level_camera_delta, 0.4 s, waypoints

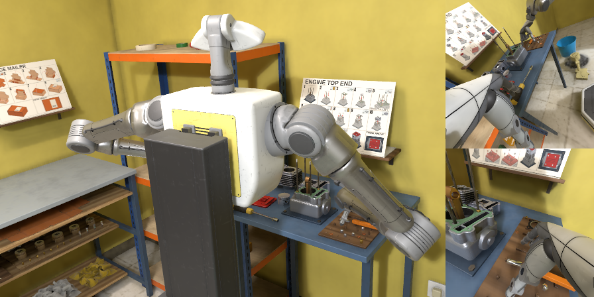R 411 774 1447, -33 91 25, 61 0 79, 66, tips 9 -6 134, 16 107 136, 7 47 79, -11 44 71. L -115 699 1563, 0 100 0, -99 0 -17, 104, tips 9 10 133, 25 -112 135, 6 -113 135, -11 -113 131. Base. Camera 817, -2 31 95, 100 8 0

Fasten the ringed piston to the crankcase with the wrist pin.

R504502497499500497496t501504500i500498500m500500500r500500500 L500500500t500500500i500500500m500500500 B500500500
